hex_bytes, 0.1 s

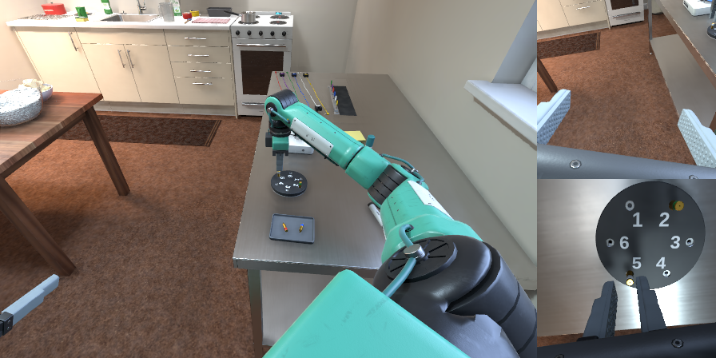R 36 525 708, 0 100 1, -2 1 -100, 20. L -377 354 218, 11 38 92, 93 29 -23, 110. Camera 587, 0 64 77, 100 0 0

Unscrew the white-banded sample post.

7FD7FF806803806953D09800800800800800800000
